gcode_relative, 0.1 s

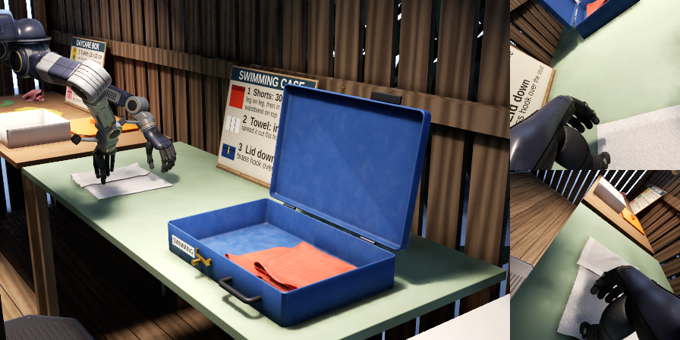R 289 -176 70, 1 5 -100, 21 98 5, 46, tips 15 16 124, 21 77 125, 4 77 125, -13 78 122, -28 80 109. L 503 -176 69, -1 3 -100, -30 95 3, 46, tips 15 -16 124, 21 -77 125, 4 -77 126, -13 -78 122, -28 -79 109. Base. Camera -515 -2232 716, 55 79 -28, 82 -58 -1

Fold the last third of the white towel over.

T1 G91 G1 X0.1 Y-4.1 Z-4.7 A0.9 B0.0 C-0.2 S46.0
T2 G91 G1 X0.7 Y-7.0 Z-4.6 A0.0 B0.4 C0.8 S46.3
